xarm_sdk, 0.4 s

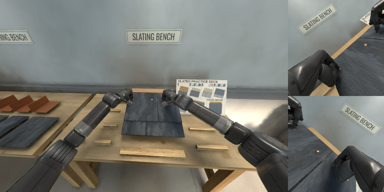R 728 -107 961, 53 19 -82, 78 28 57, 0, tips 21 44 80, 18 47 124, 6 44 75, -10 40 66, -23 39 60. L 729 131 961, 54 -19 -82, -77 27 -57, 0, tips 21 -44 80, 18 -47 124, 6 -44 74, -10 -40 66, -22 -39 60. Base. Head 3 28. Camera 121 5 1367, 84 5 -53, 5 -100 0
right.set_servo_cartesian([728.2, -107.4, 960.5, 145.5, 0.1, 109.6])
right.set_gripper_position(0)
right.move_thumb(21.3, 44.2, 80.2)
right.move_index(17.7, 47.5, 124.5)
right.move_middle(5.8, 44.0, 74.9)
right.move_ring(-9.6, 39.9, 66.4)
right.move_little(-22.5, 38.5, 60.0)
left.set_servo_cartesian([729.1, 131.4, 960.9, -145.2, -0.2, -109.7])
left.set_gripper_position(0)
left.move_thumb(20.9, -43.9, 80.3)
left.move_index(17.7, -46.9, 124.3)
left.move_middle(5.9, -43.5, 74.4)
left.move_ring(-9.9, -40.4, 66.1)
left.move_little(-22.2, -38.8, 59.5)
base.move(0.0, 0.0, 0.0)
head.move(3.0, 28.1)

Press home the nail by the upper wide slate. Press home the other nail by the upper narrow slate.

right.set_servo_cartesian([730.6, -108.2, 946.6, 145.6, 0.1, 109.5])
right.move_thumb(21.4, 44.8, 80.5)
right.move_index(17.3, 47.8, 124.2)
right.move_middle(5.8, 44.0, 74.8)
right.move_ring(-9.7, 40.0, 66.5)
right.move_little(-22.2, 38.7, 60.2)
left.set_servo_cartesian([732.1, 131.4, 947.2, -145.4, -0.1, -109.6])
left.move_index(17.3, -48.2, 124.3)
left.move_middle(5.9, -44.0, 74.0)
left.move_ring(-10.1, -40.2, 66.3)
head.move(3.1, 28.2)
